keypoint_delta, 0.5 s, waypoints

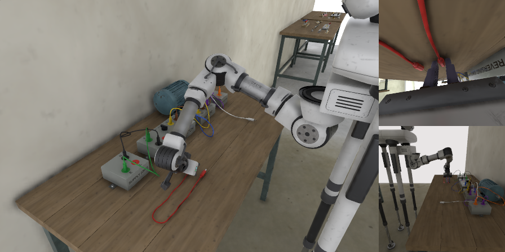R 5 629 729, 30 71 63, -90 0 43, 17. Base. Camera 646, 0 52 86, 100 0 0

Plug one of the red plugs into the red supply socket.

R498485500484500508515500493 B500500500
